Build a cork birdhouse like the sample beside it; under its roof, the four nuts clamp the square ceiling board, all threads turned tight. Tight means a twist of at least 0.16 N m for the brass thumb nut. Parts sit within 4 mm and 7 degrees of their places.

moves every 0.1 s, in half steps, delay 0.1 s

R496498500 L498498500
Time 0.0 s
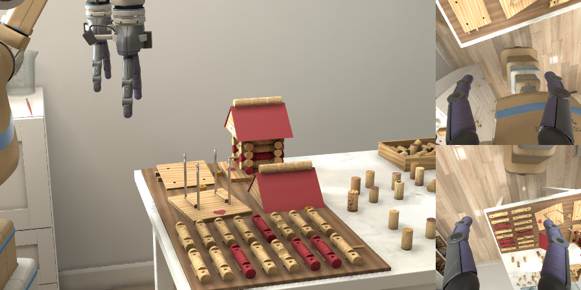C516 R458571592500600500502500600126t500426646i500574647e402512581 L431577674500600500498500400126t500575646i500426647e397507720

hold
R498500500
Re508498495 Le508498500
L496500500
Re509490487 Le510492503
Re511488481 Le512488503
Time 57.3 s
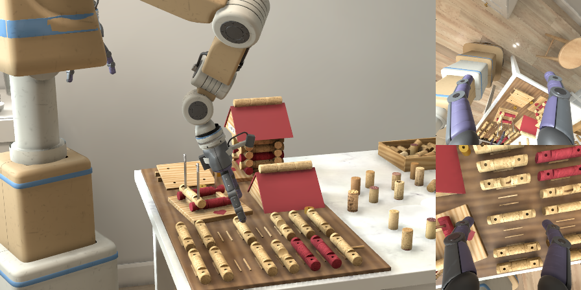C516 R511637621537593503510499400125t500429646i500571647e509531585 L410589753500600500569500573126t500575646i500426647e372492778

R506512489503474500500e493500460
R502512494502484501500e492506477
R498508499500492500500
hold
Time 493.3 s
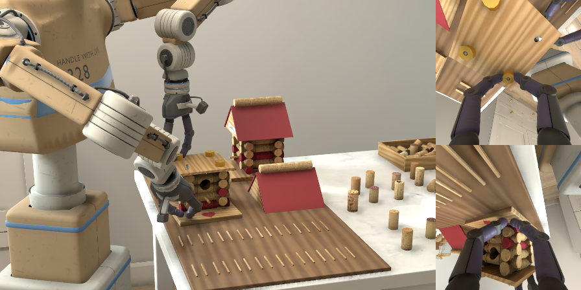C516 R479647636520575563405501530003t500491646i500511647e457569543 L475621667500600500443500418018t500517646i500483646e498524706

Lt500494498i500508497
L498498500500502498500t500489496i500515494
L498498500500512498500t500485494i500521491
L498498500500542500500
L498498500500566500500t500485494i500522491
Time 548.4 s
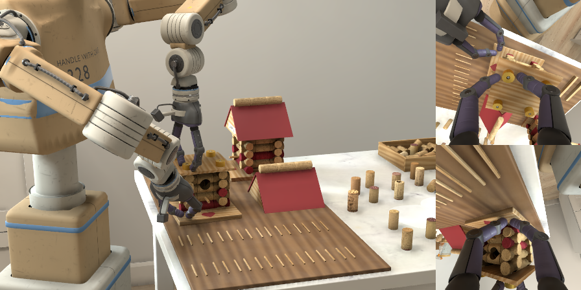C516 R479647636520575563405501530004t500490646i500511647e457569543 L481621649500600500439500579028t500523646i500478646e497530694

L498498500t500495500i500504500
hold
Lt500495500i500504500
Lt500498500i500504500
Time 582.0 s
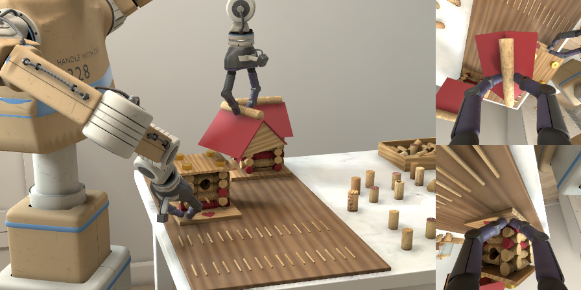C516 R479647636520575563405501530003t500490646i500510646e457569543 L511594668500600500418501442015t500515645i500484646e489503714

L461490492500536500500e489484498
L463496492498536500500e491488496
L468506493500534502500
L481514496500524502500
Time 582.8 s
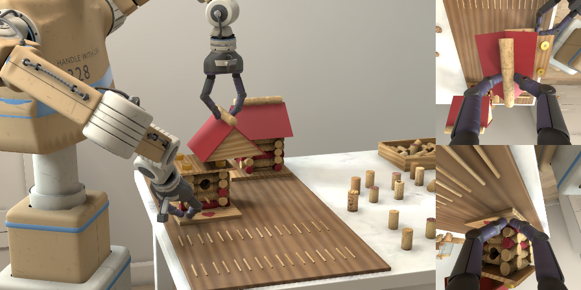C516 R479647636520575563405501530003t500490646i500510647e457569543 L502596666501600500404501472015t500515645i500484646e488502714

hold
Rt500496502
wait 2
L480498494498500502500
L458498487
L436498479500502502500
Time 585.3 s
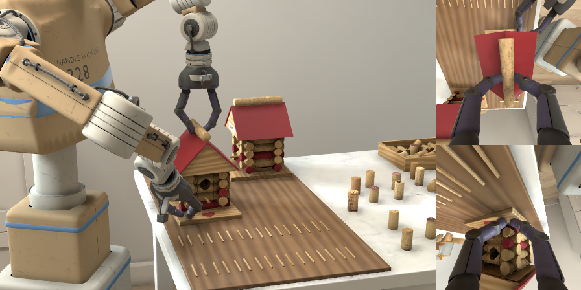C516 R479647636520575563405501530004t500489646i500510647e457569543 L487604660498600500404498472015t500515645i500484646e490506708

Rt500497501
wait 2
Lt500478489i500535480
Ri500501501 Lt500492497i500513495
Lt500501500i500499500
Lt500503500i500497500
Lt500505500i500496500
Lt500518500i500483500
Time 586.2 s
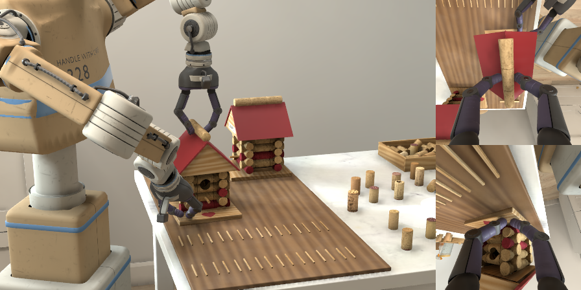C516 R479647636520575563405500530004t500489646i500510646e457569543 L487604660498600500404498472022t500519645i500481646e491506708

Lt500521500i500479500
Ri500501501 Lt500516500i500484500
hold
hold
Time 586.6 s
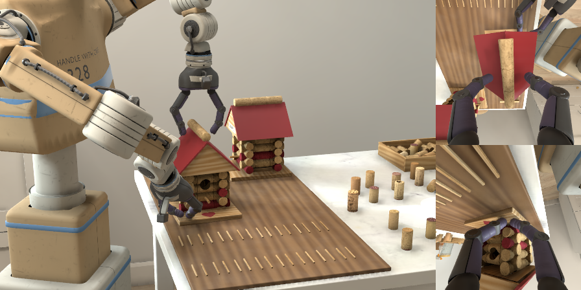C516 R479647636520575563405500530004t500489646i500510647e457569543 L487604660498600500404498472060t500539646i500462646e491506708

Rt500498502
hold
R495506497
R492496492
R489480480 L498494500
R483464459i500499499 L498480500
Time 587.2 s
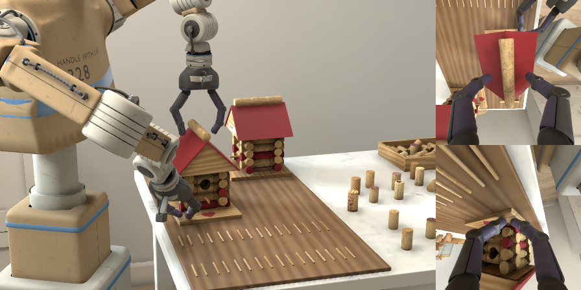C516 R478646634520576562405500530007t500488648i500511647e456568541 L487604660498600500404498472060t500539646i500462646e490506708

R474452438t500501499 L496460501
R471454426 L493444504
R472458430t500502499 L489432507
R478466446t500501499 L481428515e467456526
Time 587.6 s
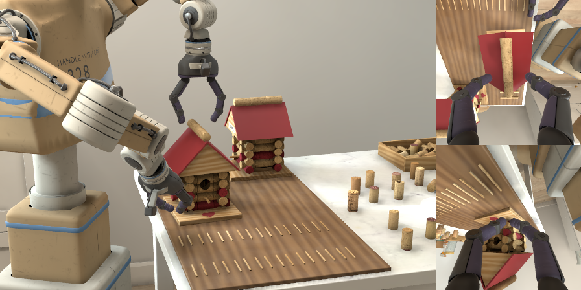C516 R473636620520576562405500530004t500489647i500510646e449560526 L487593661498600500404498472060t500539646i500462646e486499712

R486478464 L472434521
R492488483 L472448521
R497494497 L479466517
L490484510
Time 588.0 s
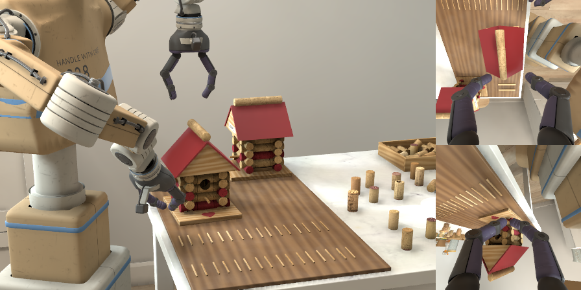C516 R471634615520576562405500530004t500489646i500510646e445557521 L482582665498600499404498472060t500539646i500462646e480492718

hold
hold
hold
Rt500488500i500512500
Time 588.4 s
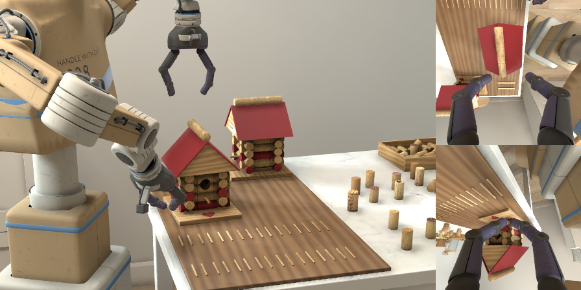C516 R471634615520576562405500530004t500489646i500510646e445557522 L481582665498600500404498472060t500539646i500462646e480492718

Rt500476500i500524500
Rt500474500i500527500
hold
Ri500510500
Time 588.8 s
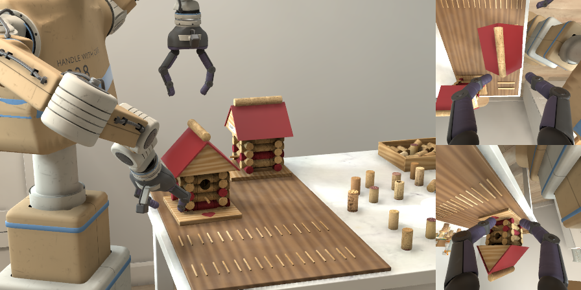C516 R471634615520576562405500530054t500464646i500534647e445557522 L481582665498600500404498472060t500539646i500462646e480492718

hold
hold
hold
hold
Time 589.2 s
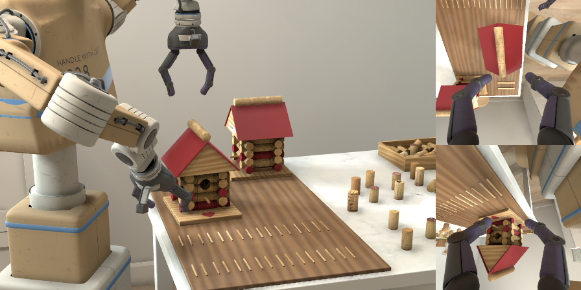C516 R471634615520576562405500530059t500462646i500538647e445557522 L481582665498600500404498472060t500539646i500462646e480492718

hold
hold
hold
hold
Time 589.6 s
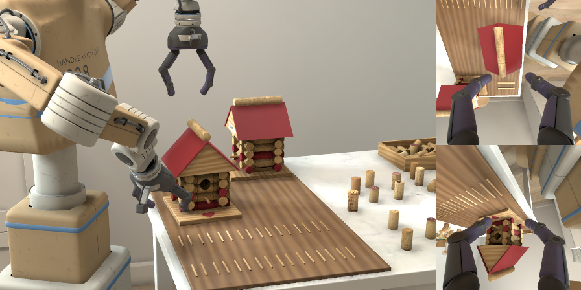C516 R471634615520576562405500530059t500462646i500538647e445557522 L481582665498600500404498472060t500539646i500462646e480492718

done
